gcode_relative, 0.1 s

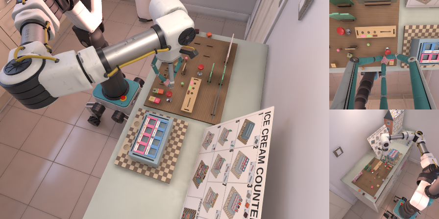R 506 -193 983, 0 -1 -100, -46 -89 1, 17, tips 0 -11 198, 14 6 199, -16 7 199. Base. Camera 695 -618 1615, -22 43 -88, 92 39 -4

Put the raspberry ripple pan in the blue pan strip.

G91 G1 X4.8 Y-23.8 Z3.0 A-0.1 B0.1 C3.1 S2.3
